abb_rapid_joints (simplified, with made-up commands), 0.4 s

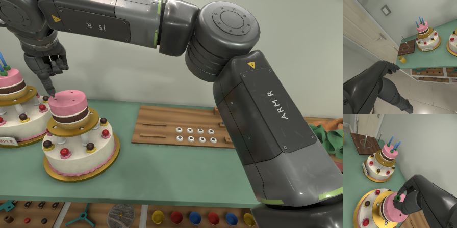R joints 129 14 -102 73 -92 76 -120, 615 -27 254, 0 0 -100, 100 -1 0, 5, tips 16 32 124, 16 60 125, 7 45 64, -10 42 57, -22 41 52. L joints 149 65 -98 94 96 -94 28, 462 373 356, 0 0 -100, -100 0 0, 96, tips 15 12 123, 21 -106 124, 4 -106 125, -13 -107 122, -28 -104 102. Torso joints 196. Base. Head -35 30. Camera 141 -50 475, 63 -50 -59, -57 -82 8
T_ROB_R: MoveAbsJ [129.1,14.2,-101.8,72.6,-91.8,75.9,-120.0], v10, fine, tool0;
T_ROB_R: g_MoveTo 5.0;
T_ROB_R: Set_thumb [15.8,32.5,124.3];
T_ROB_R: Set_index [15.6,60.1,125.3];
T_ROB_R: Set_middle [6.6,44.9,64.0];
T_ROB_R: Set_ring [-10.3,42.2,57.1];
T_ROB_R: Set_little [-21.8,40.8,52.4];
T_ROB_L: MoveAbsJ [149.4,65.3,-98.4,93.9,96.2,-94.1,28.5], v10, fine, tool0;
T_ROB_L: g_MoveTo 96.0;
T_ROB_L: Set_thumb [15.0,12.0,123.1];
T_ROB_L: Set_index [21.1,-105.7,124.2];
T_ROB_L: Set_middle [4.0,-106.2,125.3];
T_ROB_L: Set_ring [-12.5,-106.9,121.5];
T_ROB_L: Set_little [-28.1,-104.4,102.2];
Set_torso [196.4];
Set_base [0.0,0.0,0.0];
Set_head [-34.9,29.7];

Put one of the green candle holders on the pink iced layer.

T_ROB_R: MoveAbsJ [129.2,14.6,-101.8,73.1,-91.8,76.0,-120.0], v10, fine, tool0;
T_ROB_R: g_MoveTo 0.0;
T_ROB_R: Set_thumb [16.2,39.3,122.3];
T_ROB_R: Set_index [16.5,53.5,123.4];
T_ROB_R: Set_middle [6.6,44.9,63.9];
T_ROB_R: Set_ring [-10.6,41.6,57.5];
T_ROB_R: Set_little [-21.3,40.6,53.1];
Set_base [-0.2,-0.1,0.0];
